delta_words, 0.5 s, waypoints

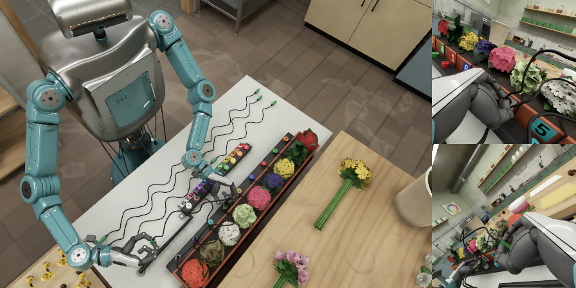R -144 918 169, 72 12 68, 68 0 -73, 2, tips 18 34 106, 18 57 108, 7 45 63. L 98 1017 317, 19 50 -85, -97 0 -22, 0, tips 17 -35 107, 19 -55 108, 6 -43 74. Base. Camera 1945, 5 87 50, 100 -5 0

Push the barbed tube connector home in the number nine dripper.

R right 0 tipaway 0 close 2t500515492i504484489m500500500 L left 3 down 19 ccw 1t504475482i506525481m500500497 B500500500
